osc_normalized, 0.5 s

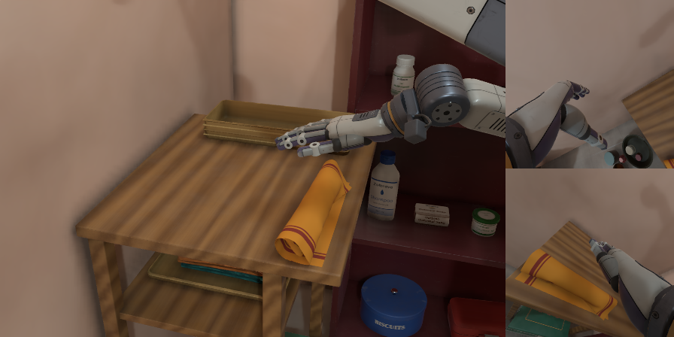R 385 -269 94, 27 -1 -96, 96 -5 27, 29, tips 56 104 74, 27 144 97, 4 153 102, -17 145 97, -40 123 85. L 618 -103 502, 0 0 -100, -100 0 0, 96, tips 15 12 123, 21 -106 124, 4 -106 125, -13 -107 122, -28 -104 102. Camera 270 531 538, 27 -84 -47, -95 -30 -1

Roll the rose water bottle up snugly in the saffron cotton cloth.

[0.151, 0.095, -0.285, 0.059, -0.229, -0.006, 0.39, 0.000, 0.000, 0.000, 0.000, 0.000, 0.000, 0.000, 0.000, 0.000, 0.000, 0.000, 0.000, 0.000, 0.000, 0.000, 0.000, 0.001, 0.000, 0.000, 0.000, 0.000, -1.00, 0.000, 0.000, 0.000, 0.000, 0.000, 0.000, 0.000, 0.000, 0.000, 0.000, 0.000, 0.000, 0.000, 0.000, 0.000]
